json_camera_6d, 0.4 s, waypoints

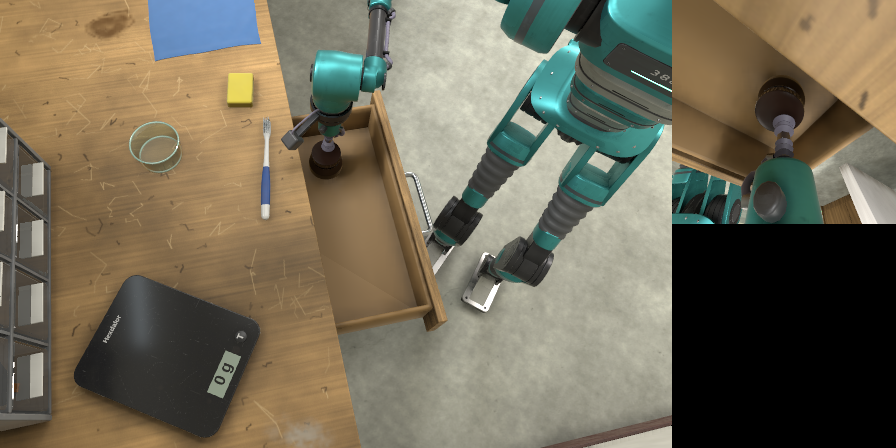R -15 -143 910, -6 45 89, -87 -46 17, 0. Camera 846, 4 -37 -93
{"arm": {"position": [-0.015, -0.143, 0.910], "rotation": [-0.486, 0.768, -0.417, -0.872, -0.460, 0.170], "gripper": 0.000}}

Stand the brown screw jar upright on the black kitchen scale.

{"arm": {"position": [-0.015, -0.140, 0.916], "rotation": [-0.487, 0.768, -0.416, -0.871, -0.460, 0.169], "gripper": 0.000}}
